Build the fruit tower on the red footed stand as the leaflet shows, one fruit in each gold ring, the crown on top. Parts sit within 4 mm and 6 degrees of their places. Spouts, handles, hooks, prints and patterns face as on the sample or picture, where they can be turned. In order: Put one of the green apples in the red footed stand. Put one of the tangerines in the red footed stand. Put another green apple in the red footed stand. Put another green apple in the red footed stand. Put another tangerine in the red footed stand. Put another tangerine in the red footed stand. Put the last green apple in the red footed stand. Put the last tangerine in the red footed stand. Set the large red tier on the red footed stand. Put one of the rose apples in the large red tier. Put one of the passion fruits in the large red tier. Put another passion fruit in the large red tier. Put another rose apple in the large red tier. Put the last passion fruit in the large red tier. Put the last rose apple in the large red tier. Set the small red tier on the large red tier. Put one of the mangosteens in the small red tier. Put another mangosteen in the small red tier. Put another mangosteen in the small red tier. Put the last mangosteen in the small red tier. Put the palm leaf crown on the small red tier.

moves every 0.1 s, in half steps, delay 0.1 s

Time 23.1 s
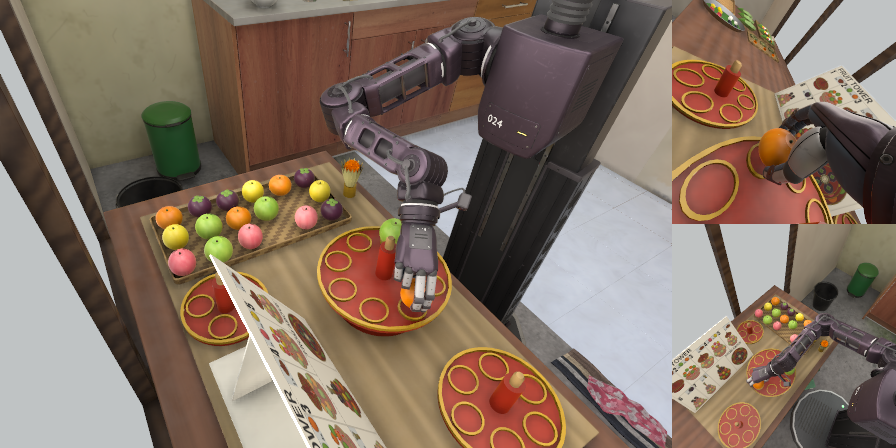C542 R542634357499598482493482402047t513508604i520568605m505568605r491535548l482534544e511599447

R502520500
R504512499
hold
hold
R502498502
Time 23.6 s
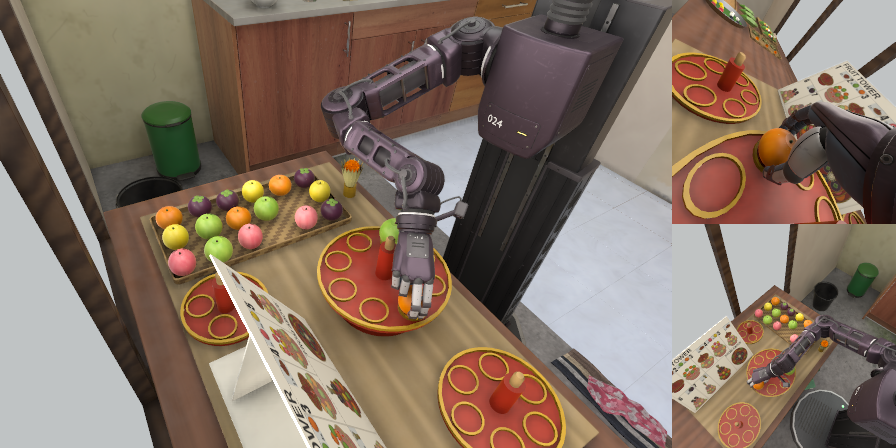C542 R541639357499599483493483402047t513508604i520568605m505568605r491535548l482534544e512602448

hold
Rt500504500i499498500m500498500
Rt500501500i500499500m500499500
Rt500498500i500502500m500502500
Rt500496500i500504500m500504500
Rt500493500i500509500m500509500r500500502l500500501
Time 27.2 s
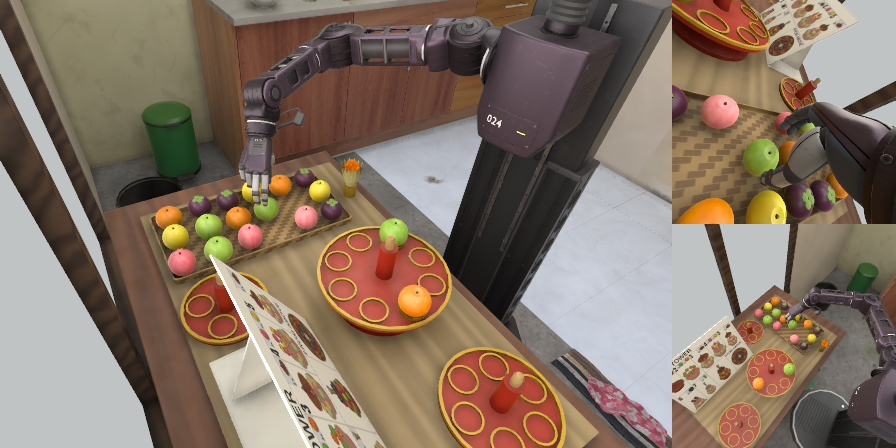C542 R470642431500600500493500400062t512502604i520577605m505577605r491534556l482533550e507590508

hold
hold
hold
R502522500
R502544500
R502558500
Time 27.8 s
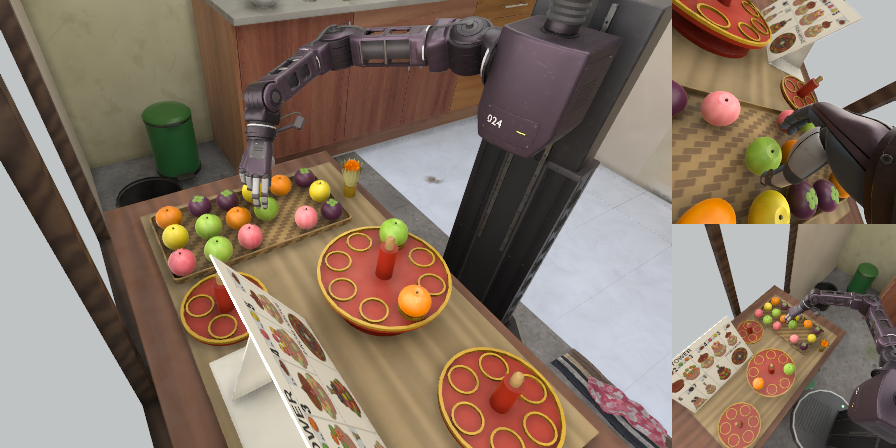C542 R470645431500600500492500400062t512502604i520577605m505577605r491534556l482533550e507591508

R502552500
R504534499502500500500
hold
R502500500
hold
hold
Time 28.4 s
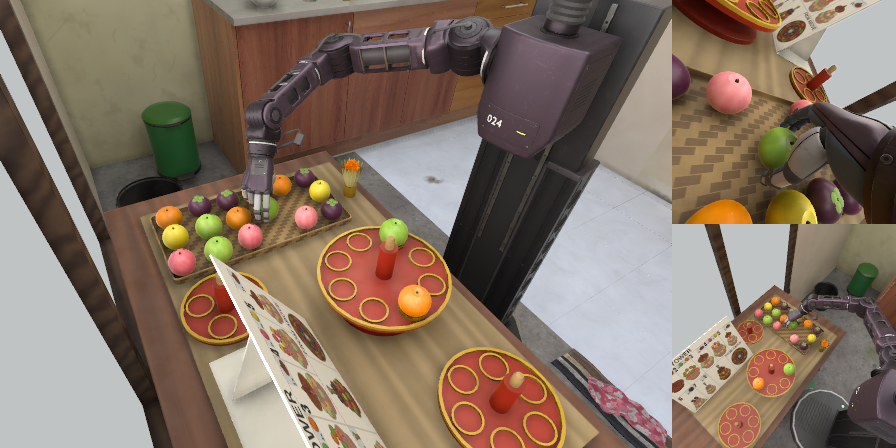C542 R470654431500600500492500400062t512502604i520577605m505577605r491534556l482533550e508595506

Rt500506500i500494500m500495500
hold
Rt500506500i500494500m500495500
Rt500505500i500494500m500495500
Rt500501500m500495500
Ri499500500m500498500
Rt501506500i500499500r500500499
Rt501511500i500498500m500499500r500500497l501500498
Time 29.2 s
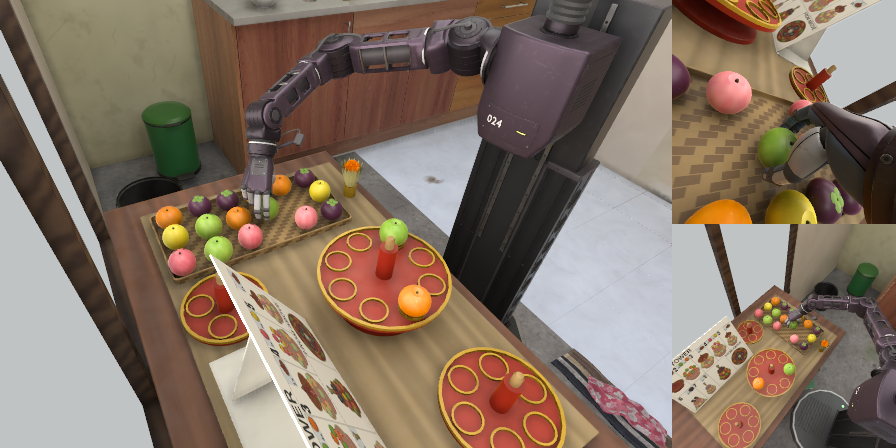C542 R470654431500600500492500400051t512506604i520569605m505570605r491534556l482533550e508595506

Ri500496500
Rt500509500i499495500m500496500
R502484500m500495499r500500498l500500498
R502458500t500507500r500500498
R515430495i500495500m500496499r500500498l500500498
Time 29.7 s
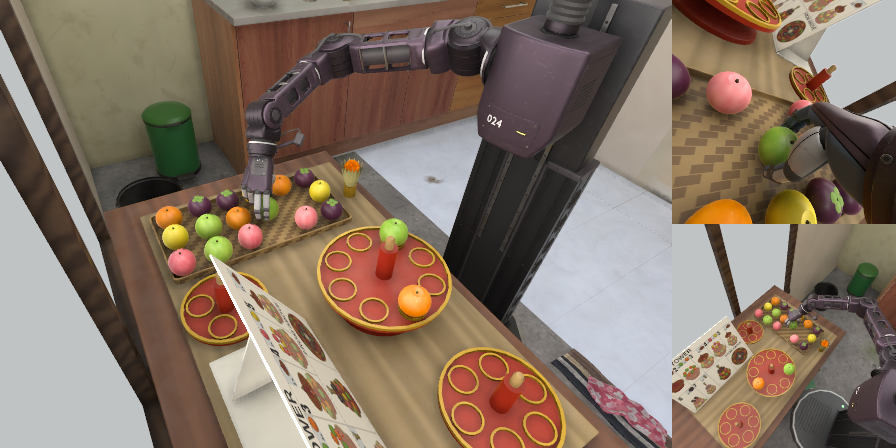C542 R470653431500600500492500400049t513508605i520570605m505570606r492534553l482533548e508594506

R539414489500498500500
R565414481t500509500r500500498l501501498e504462526
R586428472500496500500e502468518
R598442463500496500500e500476508
R603452456500494500500
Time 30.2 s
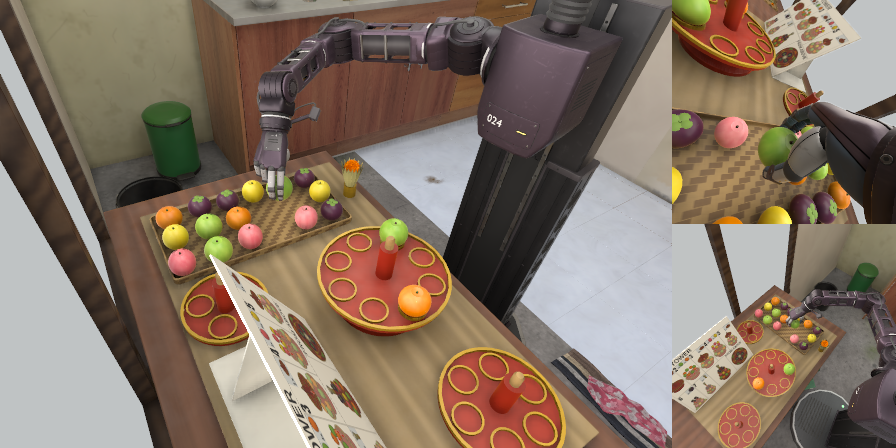C542 R481635428500600500494500400049t512508605i520570605m505570605r492533550l482534545e508587511

R602456452500494498500r500501499l500501499
R603460448500494498500
R604462442500494498500
R600464436500494500500
R598470435500494500500r500501499
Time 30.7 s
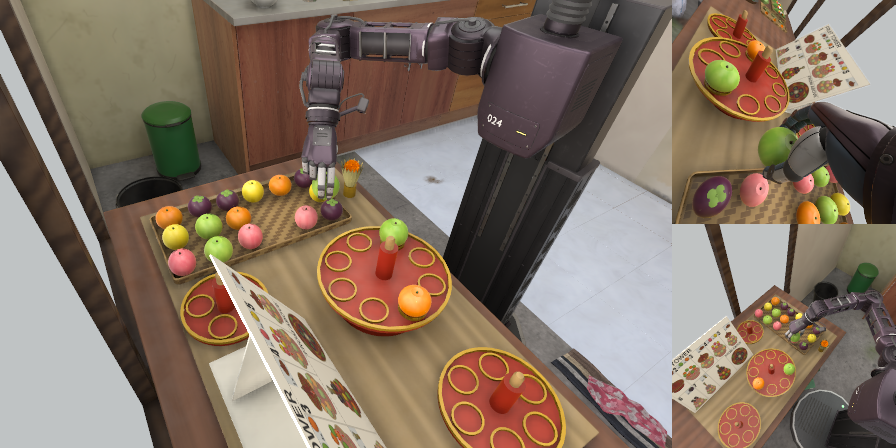C542 R505625416500600500498500400049t512508605i520570605m505570605r492534549l482535544e505585505

R597472431500492500500
R594476427500492498500e484498403
R591478422500494498500e490496392
R589482420500494500500e497492386
R588486417500494500500e504478382
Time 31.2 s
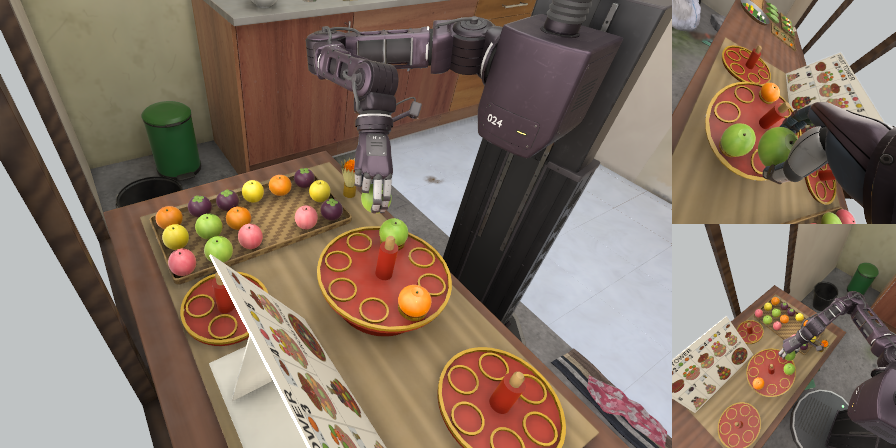C542 R528618399500600500504500400049t512508605i520570605m505570605r492535548l482535544e501585482

R583496414498494500500e513482386
R580506408498496500500e523494386
R571528414500496498500e530516399
R557554426500496500500e534536416
R538572448e527546449
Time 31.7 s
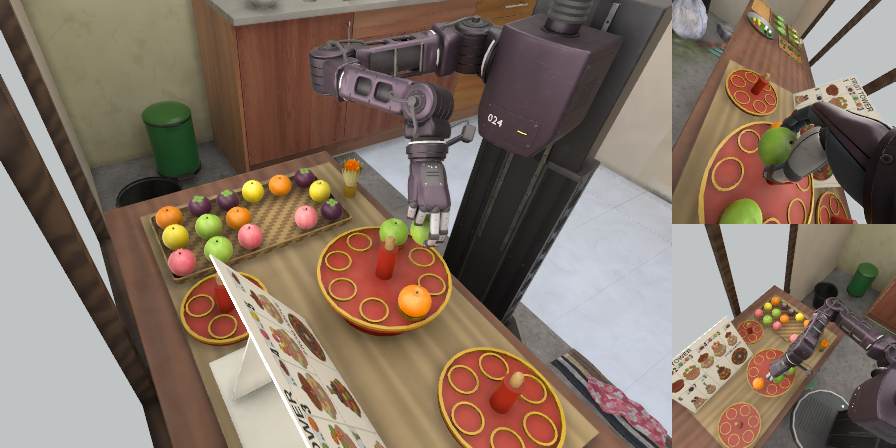C542 R548619377500600501508500400049t512508605i520570605m505570605r492535548l482535544e505583454

R519574473498498500500e516544480
R505558493e506534501
Re503518503
R500508502
hold
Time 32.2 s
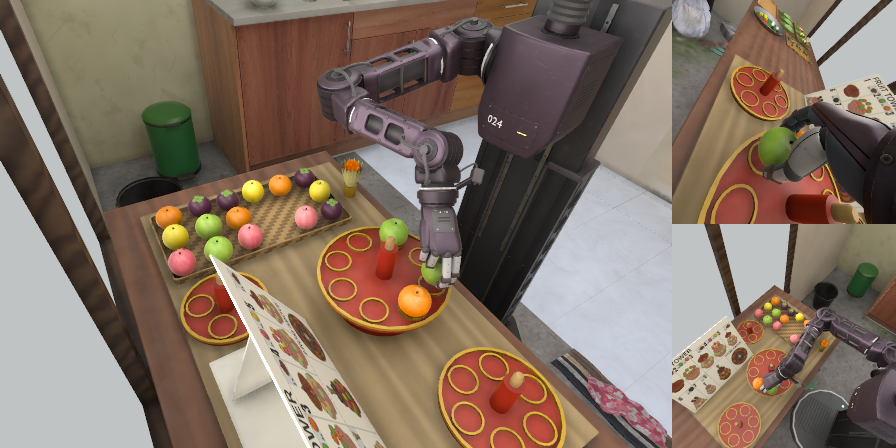C542 R552633370500600500510500401049t512508605i520570605m505570605r492535548l482535544e509592447

hold
R500508500
R500518502
R500524502
R500520502
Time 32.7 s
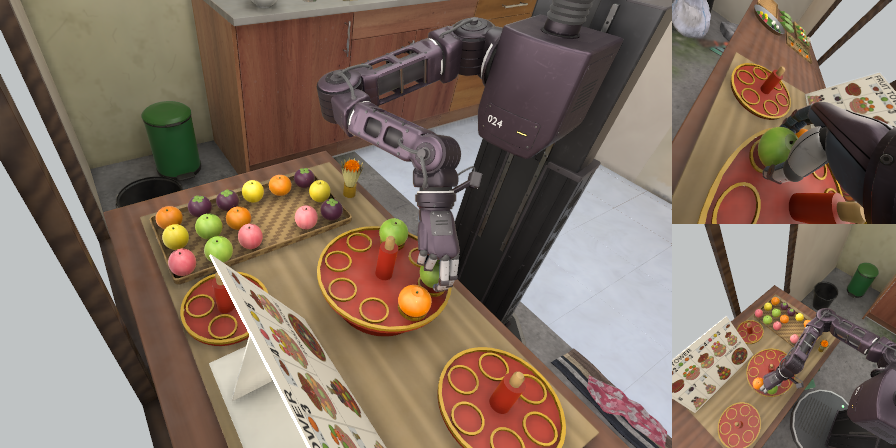C542 R552635371500600500510500401049t512508605i520570605m505570605r492535548l482535544e509593448

R502512502
R502504500
hold
hold
hold
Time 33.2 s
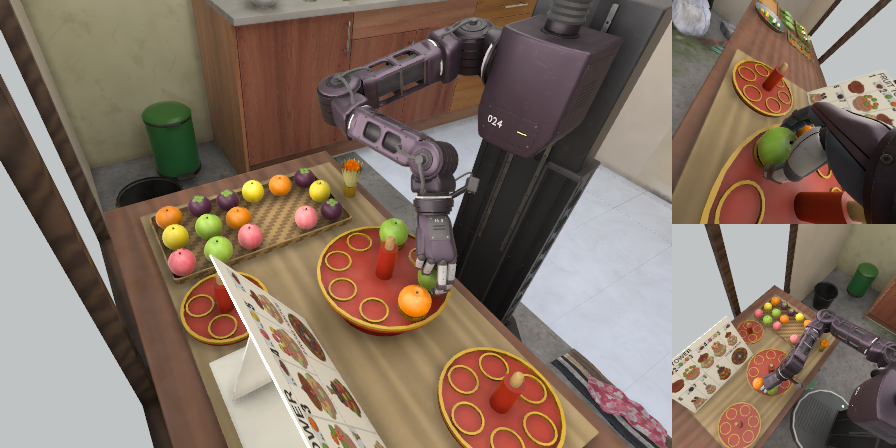C542 R552638371500600500510500401049t512508605i520570605m505570605r492535548l482535544e509595449

Rt500504500i500498500m500498500
Rt500501500i500499500m500499500
Rt500498500i500502500m500502500
Rt500496500i500504500m500504500
Rt500494500i500507500m500507500r500500502l500500501
hold
Rt500498500r500499505l500499504
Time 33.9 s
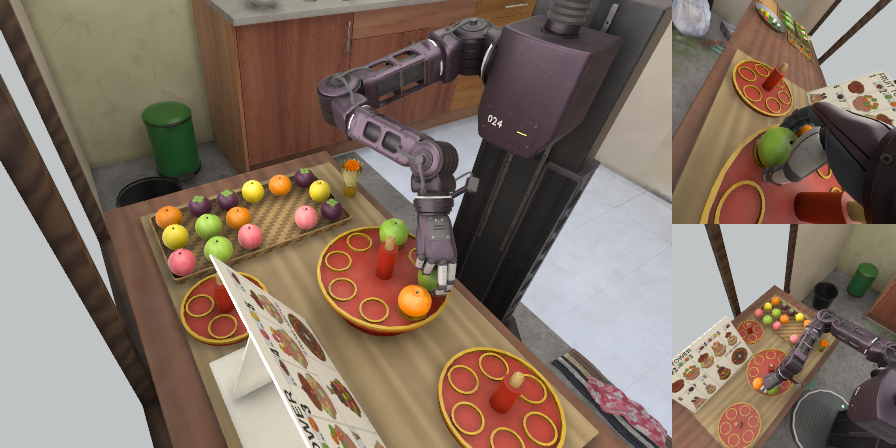C542 R552637371500600500510500401057t512504605i520574606m505574605r492535548l482535544e509595449

Rm500501500r500500503
R502484500r500500503
R502458500r500500502
R487434505500502500500l500500501
R462428513500504500500r500500502l500500501
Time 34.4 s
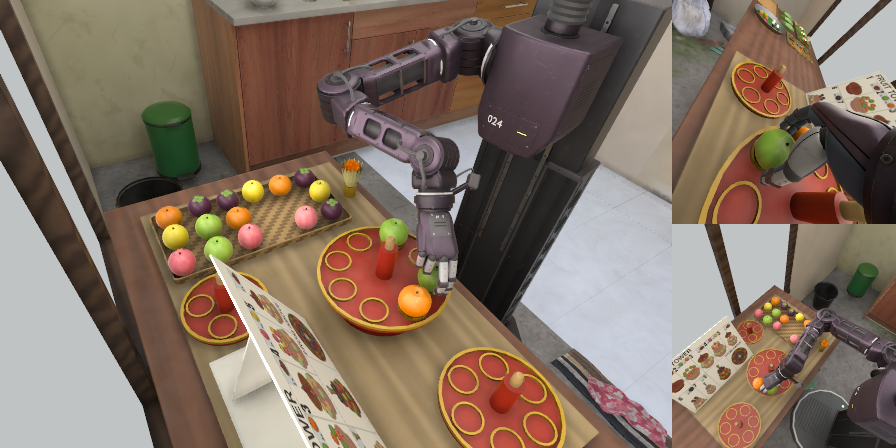C542 R552634371500600500510500401063t512502605i520577605m505577605r492535553l482534548e509593448

R429440522498506500500r500500501l500500501
R404464530496508499500l500500501
R389488533496510499500r500499501
R385502534496510499500
R385508534494512501500l500499501e486496575
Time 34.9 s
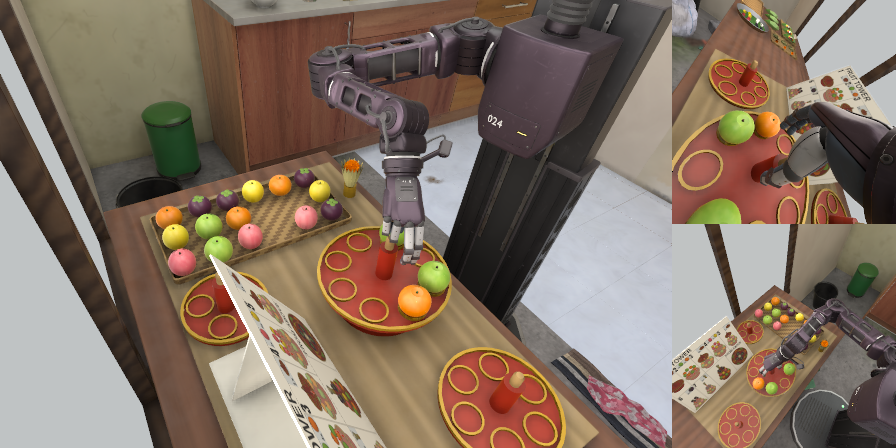C542 R534623376501600498505498400063t512502605i520577605m505577605r492534555l482534549e503586461

R385512534494512501500
R387514534494514501500
R387518534494514501500
R387518534492514502500
R387520534492514502500
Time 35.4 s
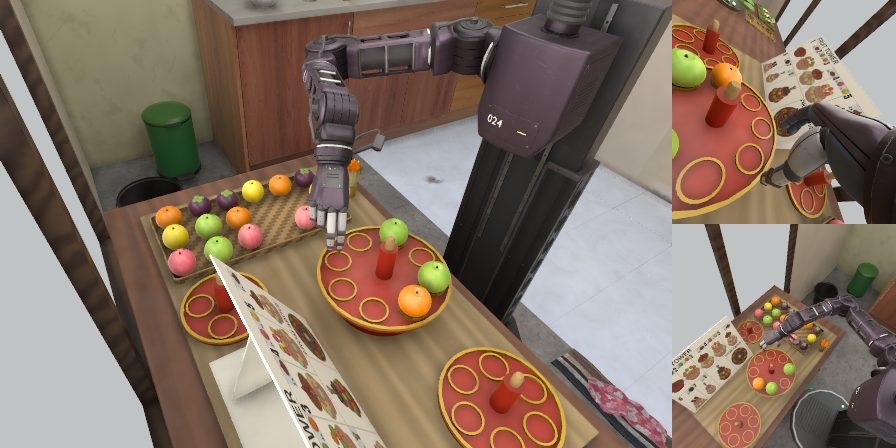C542 R505626385500600493494493400063t512502605i520577605m505577605r492534556l482533550e501587477

R389520533492514502500
R389522533494514501500
R387522534495514503500
R389526533495512503500
R388528531495510503500
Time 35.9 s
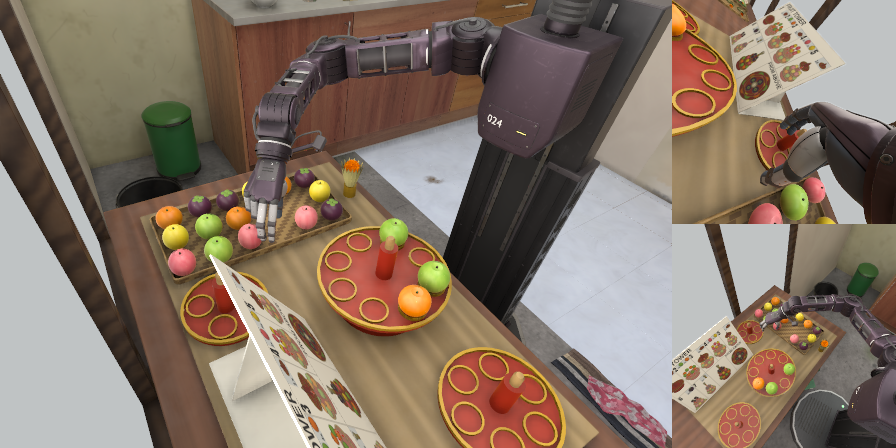C542 R477631393498599487483487402063t512502605i520577605m505577605r492534556l482533550e502590484

R390532531496510501500
R409536523497508503500
R439544512
R470538503498502502500
R489520498
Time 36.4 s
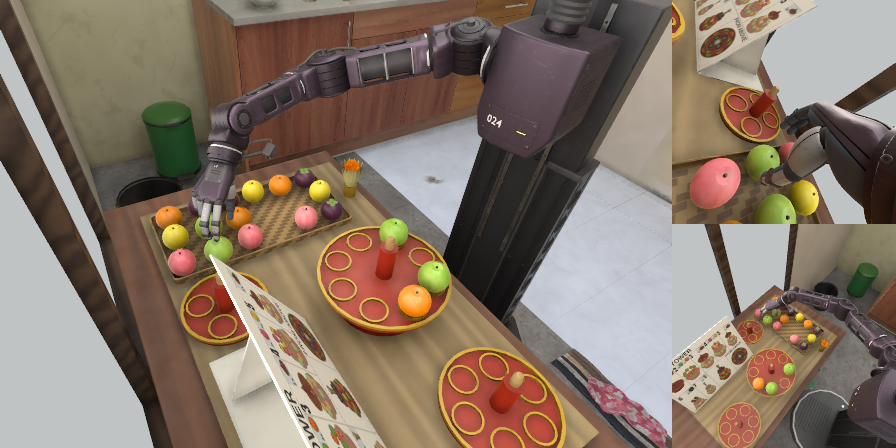C542 R452640399496599484476483404063t512502605i520577605m505577605r492534556l482533550e503595477

hold
R504498499
hold
hold
hold
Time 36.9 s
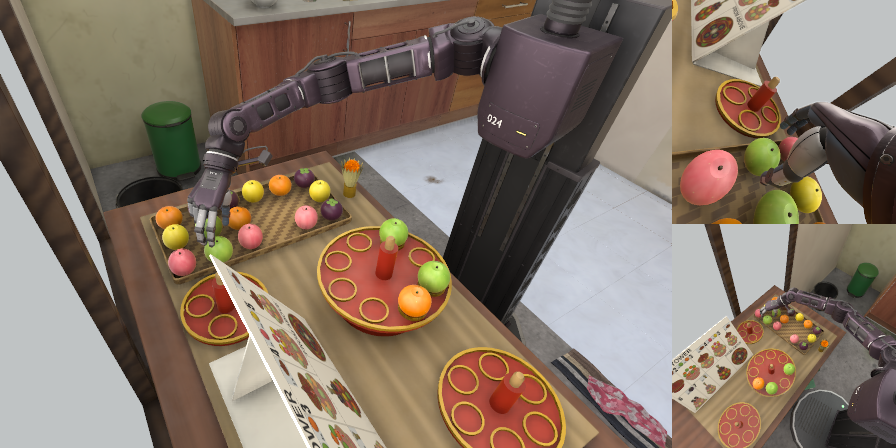C542 R451643399496599483476483405063t512502605i520577605m505577605r492534556l482533550e503597475

hold
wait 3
R503520497
R503542493
R500556490
R500552490
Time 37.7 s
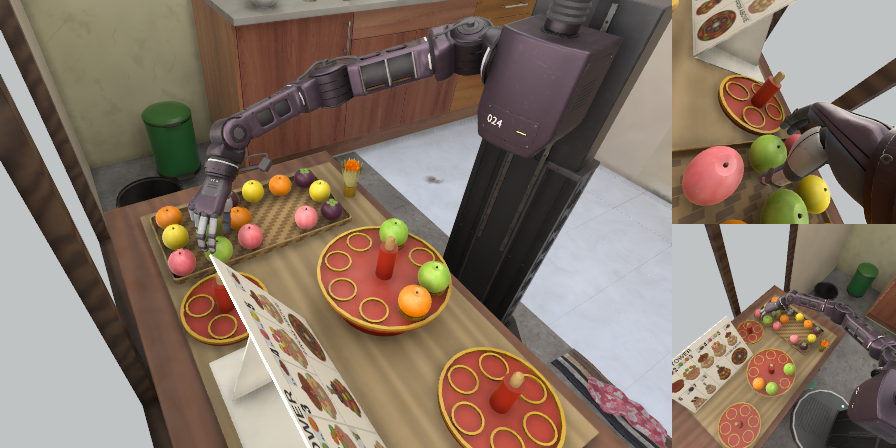C542 R451648398496599483476483405063t512502605i520577605m505577605r492534556l482533550e504598473

R501534494
hold
hold
hold
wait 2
R502496500
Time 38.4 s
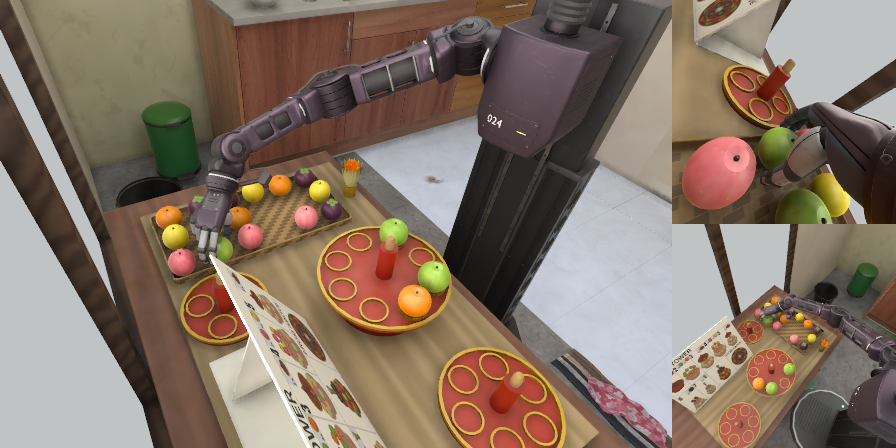C542 R450654397496599483476483405063t512502605i520577605m505577605r492534556l482533550e506602469

hold
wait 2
Rt501503500i500496500m500495500
hold
Ri500496500m500495500
Rt500503500i500496500m500495500
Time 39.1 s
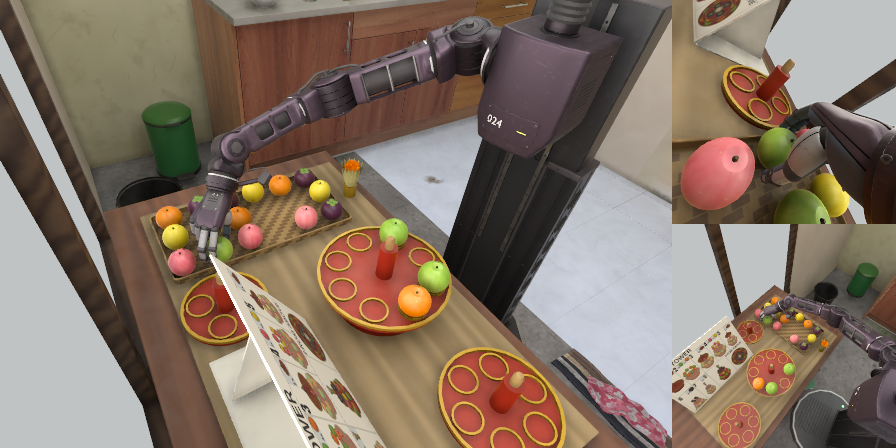C542 R450654397496599483476483405056t513504605i520574605m505573605r492534556l482533550e506602469

Ri500496500m500495500
Rt500503500i500495500m500495500
Rt500498500i500495500m500499500
Ri500495500
Rt500501500i499500500m500499500
Rt500508500i499499500m500497500r500500499l501500499
Rt501510500m500496499r500500497l501500498
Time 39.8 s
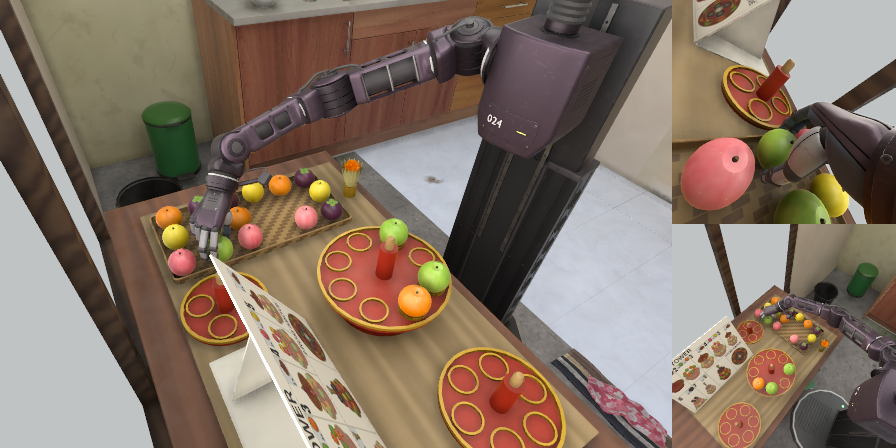C542 R450654397496599483476483405052t513503605i520567606m505569605r492534556l482533550e506602469

Rt500508500i500497500
Rm500495499l501500498
Ri500496499r500500498l500500498
R502484500r500500498e495486507
R502458500r500500498l500500498
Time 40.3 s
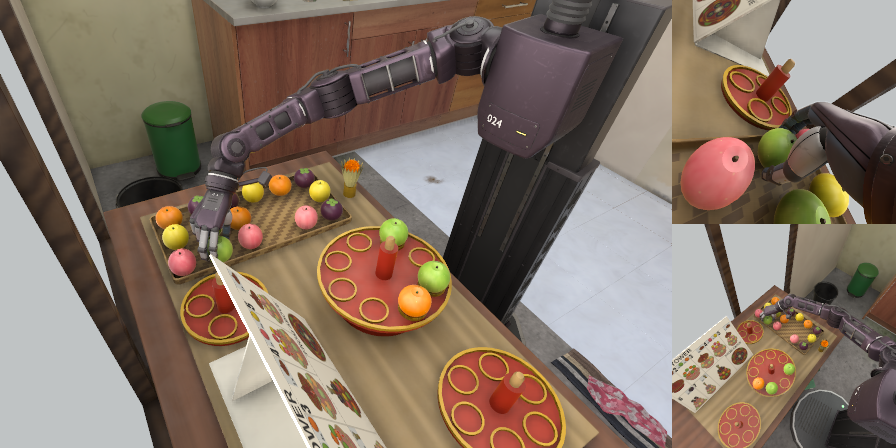C542 R450654397496599483476483405049t513506605i520568605m505568605r492533552l483533547e505601469

R515438493
R543430480r500500498l500501498
R570440464500498500500
R590450453
R597462447500496500500
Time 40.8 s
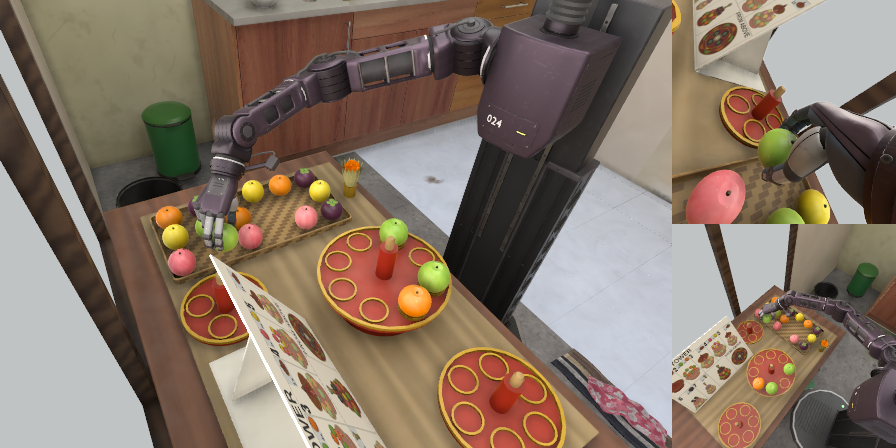C542 R457641394496599483476483404049t513506605i520568605m505568605r492533550l482533545e503595476

R601468446500496500500r499501499l500501499
R602470444500496500500e497484488
R602472444500496498500e498482480
R602474444500496498500
R601476446500496498500r500501499
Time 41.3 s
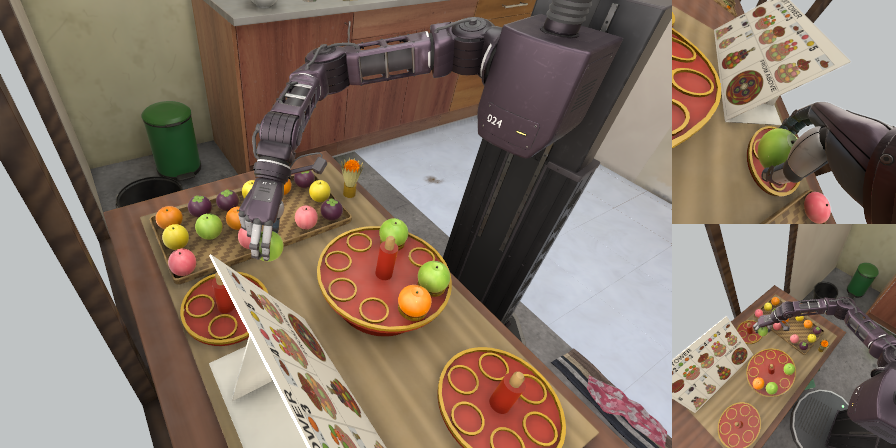C542 R480633380496599483479483404049t513506605i520568605m505568605r491534549l482535544e502591475

R603476446500496500500
R602476444500496500500
R602478444500496500500
R602480444500496500500
R603486446
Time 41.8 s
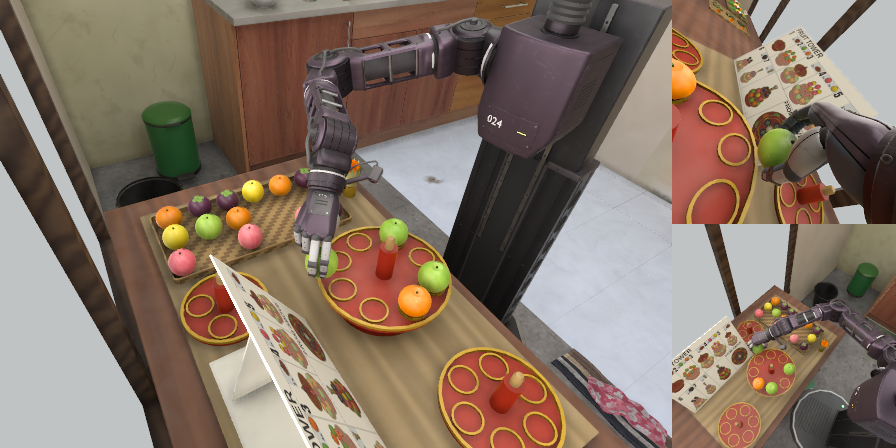C542 R504628367497599483482483403049t513506605i520568605m505568605r491535548l482535544e503590464

R601494446500496500500e522502434
R581512457e521506446
R546534475
R515542493
R504526499
